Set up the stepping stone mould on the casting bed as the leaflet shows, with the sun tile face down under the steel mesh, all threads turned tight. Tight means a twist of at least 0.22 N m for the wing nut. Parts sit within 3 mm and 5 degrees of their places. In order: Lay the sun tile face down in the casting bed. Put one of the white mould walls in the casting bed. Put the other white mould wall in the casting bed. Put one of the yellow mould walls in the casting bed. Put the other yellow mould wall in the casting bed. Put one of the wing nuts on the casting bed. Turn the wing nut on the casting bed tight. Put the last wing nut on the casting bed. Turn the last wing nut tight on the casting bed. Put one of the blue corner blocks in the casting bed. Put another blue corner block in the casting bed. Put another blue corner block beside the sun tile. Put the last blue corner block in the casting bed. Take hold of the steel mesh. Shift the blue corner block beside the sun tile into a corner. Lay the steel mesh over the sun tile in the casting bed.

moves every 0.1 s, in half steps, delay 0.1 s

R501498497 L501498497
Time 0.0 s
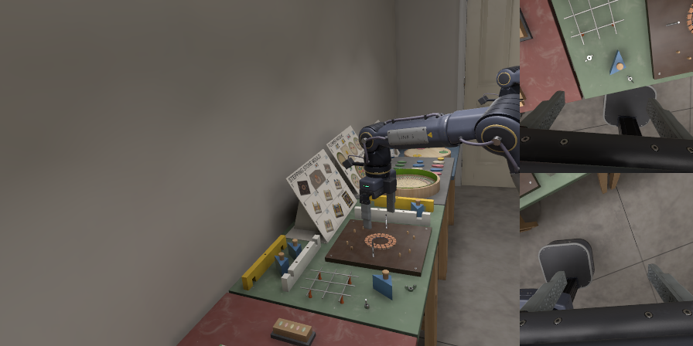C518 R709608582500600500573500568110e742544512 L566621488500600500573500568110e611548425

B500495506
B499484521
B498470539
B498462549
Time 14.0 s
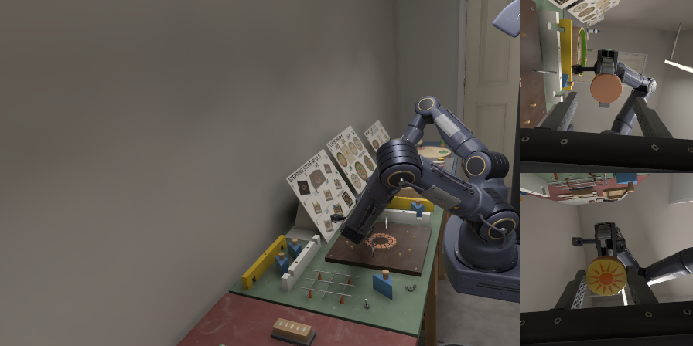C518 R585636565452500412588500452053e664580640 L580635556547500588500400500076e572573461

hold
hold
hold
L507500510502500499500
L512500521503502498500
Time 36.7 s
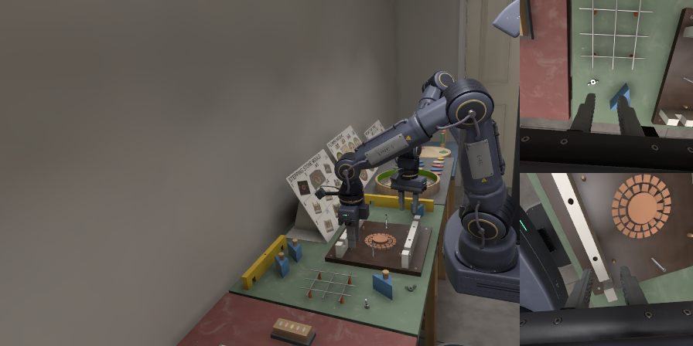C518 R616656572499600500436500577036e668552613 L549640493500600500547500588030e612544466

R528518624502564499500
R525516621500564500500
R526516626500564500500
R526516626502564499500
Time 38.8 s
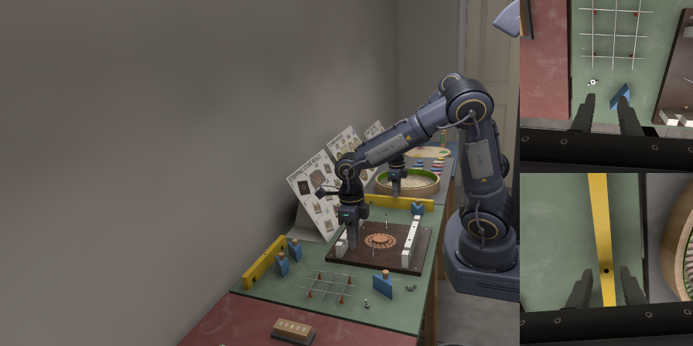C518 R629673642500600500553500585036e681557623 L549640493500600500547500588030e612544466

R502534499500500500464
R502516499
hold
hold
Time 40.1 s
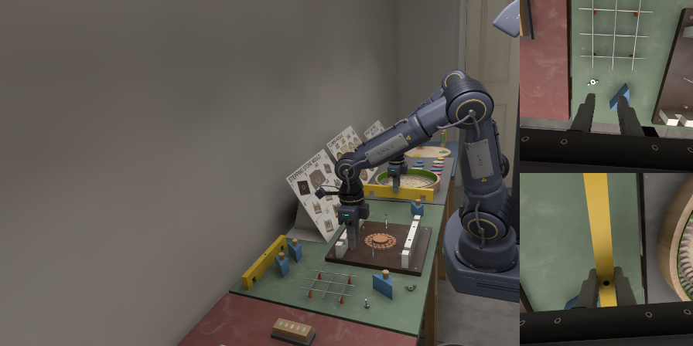C518 R628662640500600500553500585020e684553618 L549640493500600500547500588030e612544466

R456442416500496500500
R446474397e483496493
R442492387500496500500
R440494386498496501500
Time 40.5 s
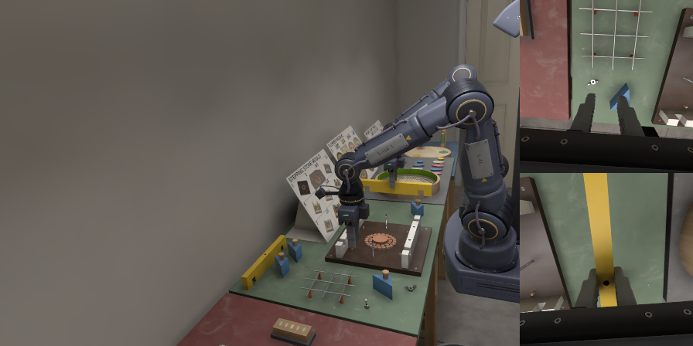C518 R617654620500600501551499586020e681551614 L549640493500600500547500588030e612544466

R442494387498496501500
R443496389500496500500
R446502397500496500500
R454508408
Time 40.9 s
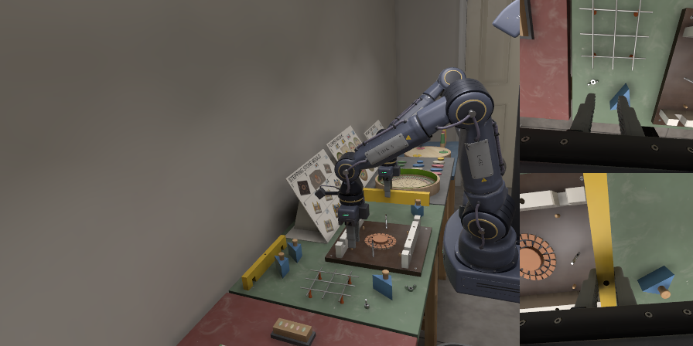C518 R605654597500600501549499587020e668552614 L549640493500600500547500588030e612544466

R471518440498498501500
R488522472
R497516492 L503498501
hold
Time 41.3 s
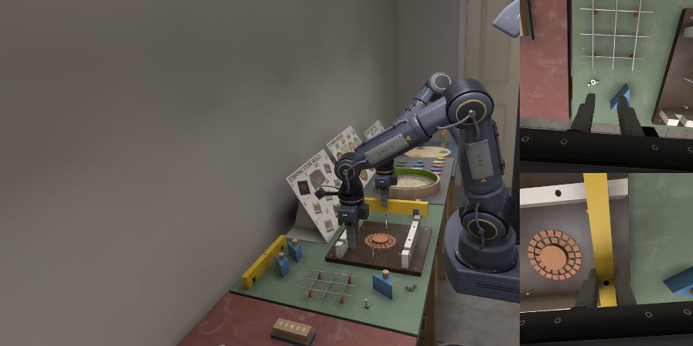C518 R600658588500600500548500588020e660554613 L549640493500600500547500588030e612544466

hold
hold
R504506502
R504514502
R504520502
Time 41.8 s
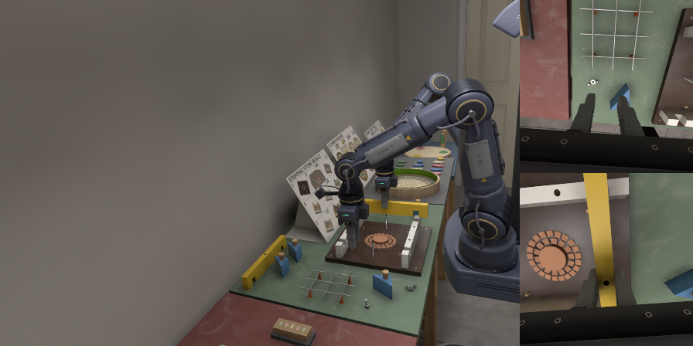C518 R601660589500600500548500588020e659555613 L549640493500600500547500588030e612544466

R503524501e484514511
R502534499
R500542500
R503540501
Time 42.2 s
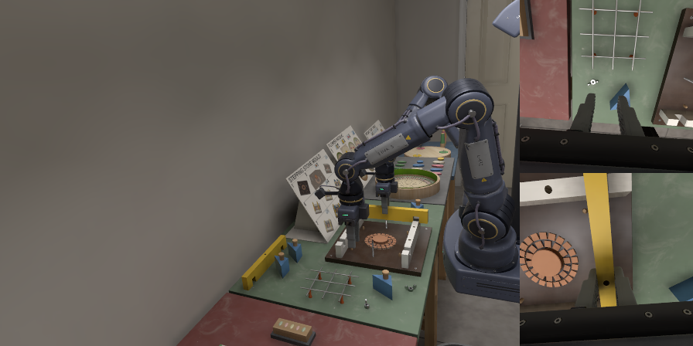C518 R601666589500600500548500588020e656557615 L549640493500600500547500588030e612544466

R502536499
R502532499
R502528499
R503516501
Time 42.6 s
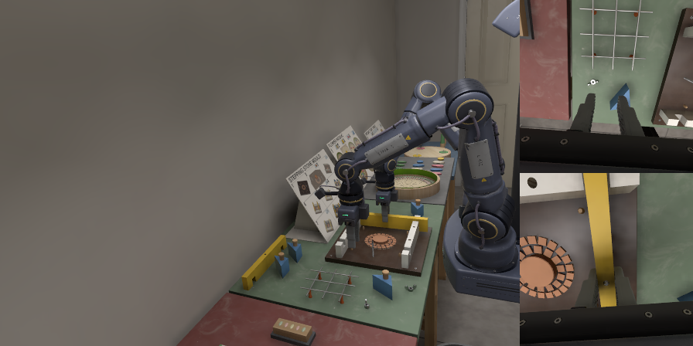C518 R601675589500600500548500588020e650561616 L549640493500600500547500588030e612544466

hold
hold
R503500501500500500516 L491502508501494502507
R502498499 L479506519501486502500
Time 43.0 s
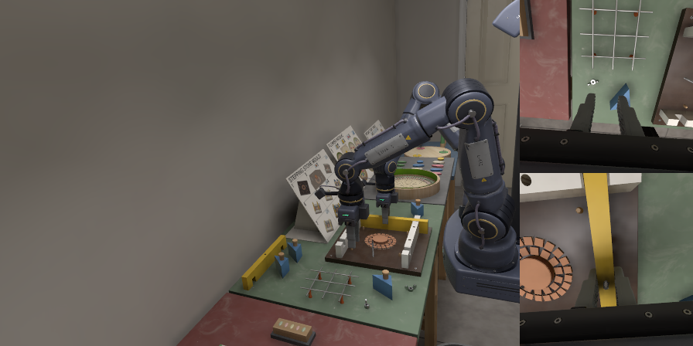C518 R601675589500600500548500588020e649561616 L548641494500600501546500589030e611544467

R502488499 L458514538505472504500
R503472501 L440522554508460504500
R502446503 L426528566511450505500
R506426508 L417530574513444505500e435528574
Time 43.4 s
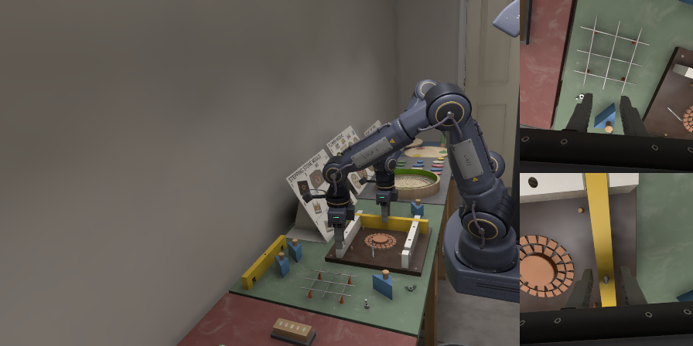C518 R601669589500600500548500588036e653559615 L535645505497600505520496598037e600547477

R518416529 L414530576515442504500
R533420555 L412528577515442504500
R545438576 L412530577517442503500
R553456590 L409530580517442500500
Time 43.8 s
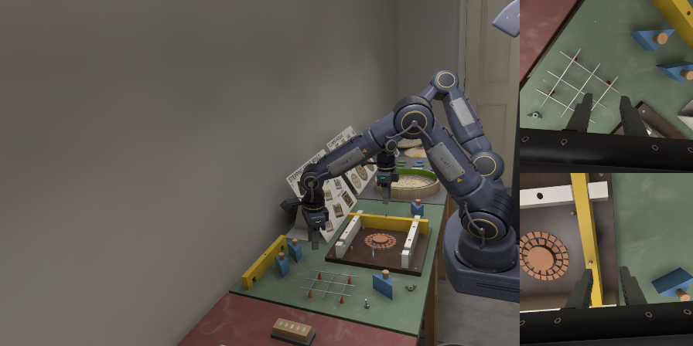C518 R606653599500600500548500588036e671552614 L517652521491599513478486597037e587555492

R555466598 L409532580517442500500
R554468596 L411530579519442499500
R554466596 L411530576520442498500
R553468595 L412530573520444498500
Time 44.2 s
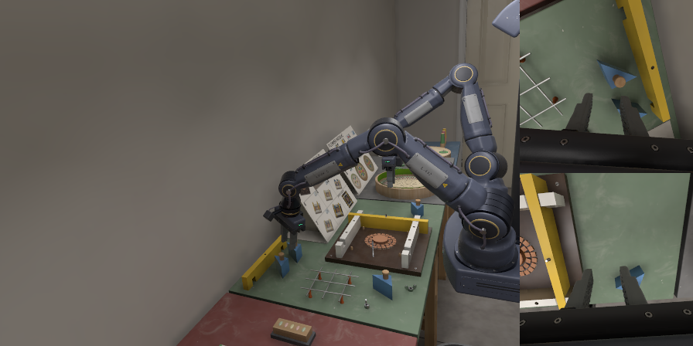C518 R618646620500600500548500588036e685548610 L497659538486597520440475576037e574571505

R547470586 L420528570519448499500
R543476573 L430522560518454497500
R531482552 L449514542513468498500
R520488530 L468508524509480499500
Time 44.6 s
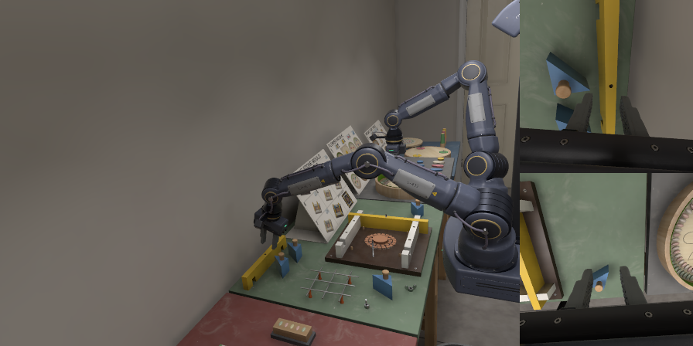C518 R626641636500600500548500588036e690547607 L482665551481595526419470550037e566588512

R509494513 L485502510
R505496504 L497500502503496501500
L502498499
hold
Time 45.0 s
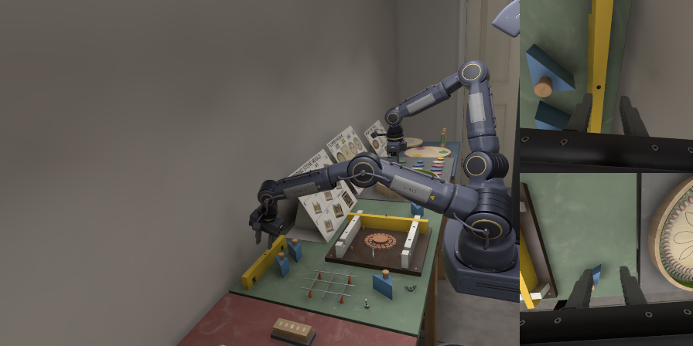C518 R627640638500600500548500588036e691547607 L480665553480594527416469545037e565591513

hold
hold
R501500497 L501498497
hold
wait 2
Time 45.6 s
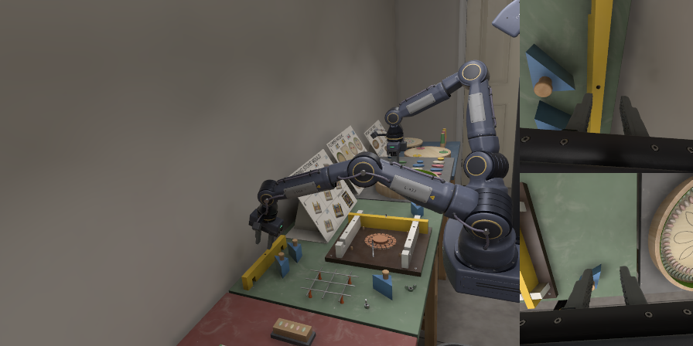C518 R627640638500600500548500588036e691547607 L480665552480594527416469545037e565591512

L502512499
L502526499
L502546499
L501556497
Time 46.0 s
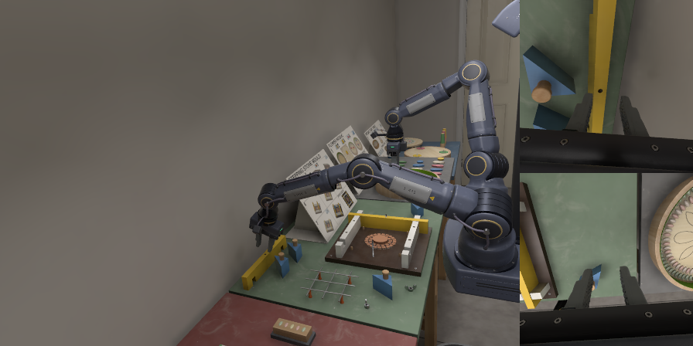C518 R627640638500600500548500588036e691547607 L480669553480594527416469545037e564593513

L502552496
L503534498500500500464
L502516499
L502504499
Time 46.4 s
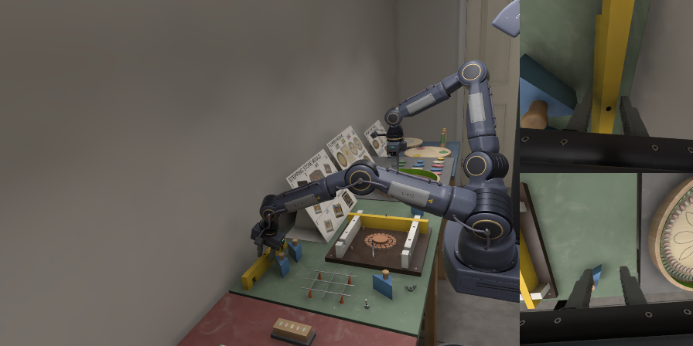C518 R627640638500600500548500588036e691547607 L480679552480594527416469545031e562598513

hold
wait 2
L502500499
L502488499
L502470499
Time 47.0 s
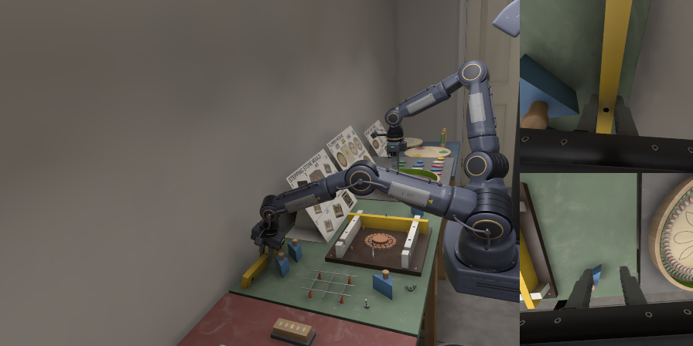C518 R627640638500600500548500588036e691547607 L480678552480594527416469545020e562597513

L502434499
L506406498499502503500
L527398493496512501500
L555402491491524501500
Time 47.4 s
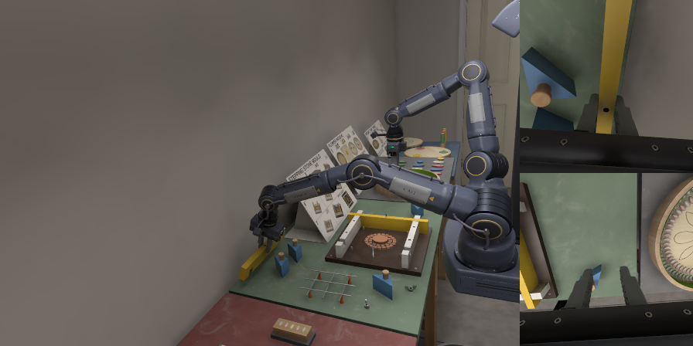C518 R627640638500600500548500588036e691547607 L481664552480594527417469547020e566587512

L587432489484538501500
L612462486480550502500
L627484483479558498500
L628488482481560496500e564430490
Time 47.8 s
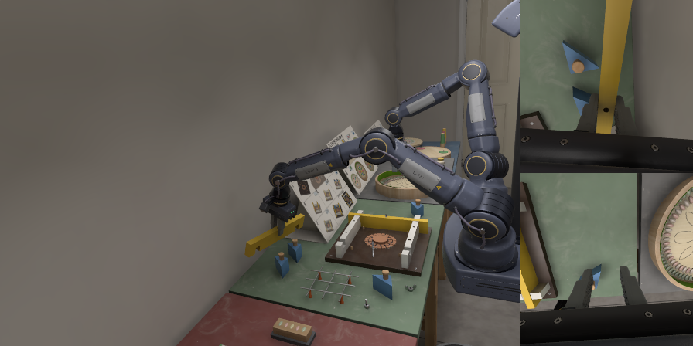C518 R627640638500600500548500588036e691547607 L500652550486597520436475573020e579567510

L628490482481558496500e563438488
L631488482482560495500
L631488482483562493500
L630488481484560491500
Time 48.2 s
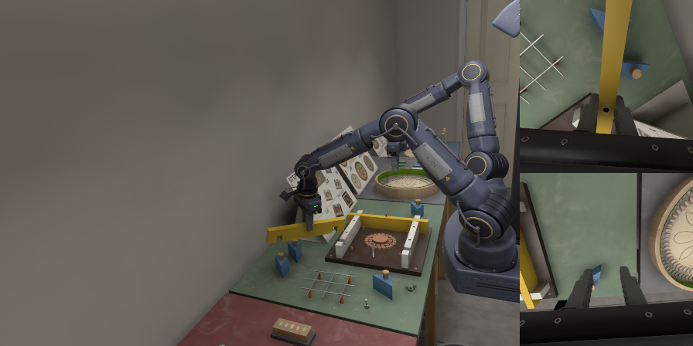C518 R627640638500600500548500588036e691547607 L527650546495599511473488595020e592555505

L630490481486560490500
L630488481488560489500
L628490482488562486500
L622496484491558487500
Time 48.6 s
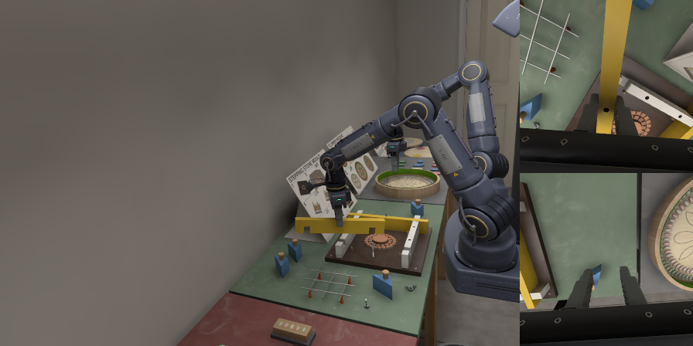C518 R627640638500600500548500588036e691547607 L554648543504600502516498599020e603547497

L606520485492550488500
L577544488493536490500
L544548494497520492500
L517536496
